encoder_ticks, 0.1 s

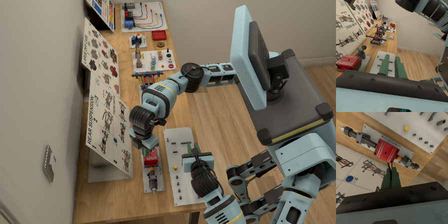R joints 132 -7 -93 45 -79 95 11, 605 41 154, 0 0 -100, -66 75 0, 2. L joints 79 51 -45 126 -68 47 -36, 419 57 188, 1 -96 -28, -100 -1 -1, 16. Torso joints 349. Base. Camera 603 755 1147, -8 -68 -73, -99 12 0
3548,1970,989,2565,1144,3124,2174,2,2947,2627,1536,3484,1270,2580,1637,16,349,0,0,2048

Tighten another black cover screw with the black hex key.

3543,1971,1002,2566,1131,3129,1863,0,2947,2627,1536,3484,1270,2580,1637,16,349,0,0,2048
